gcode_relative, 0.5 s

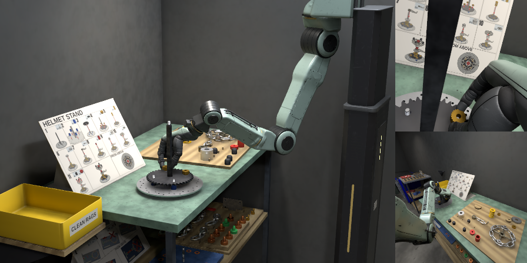R 483 474 65, 11 33 -94, 97 -23 3, 9, tips 19 37 148, 21 76 149, 8 54 76, -13 52 68. Camera -607 2163 763, 48 -84 -27, -87 -49 0

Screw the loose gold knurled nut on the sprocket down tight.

G91 G1 X0.2 Y0.5 Z0.2 A-0.1 B0.0 C17.0 S10.3
M100 (thumb) -2.7 -19.4 5.2
M100 (index) -2.1 16.9 4.3
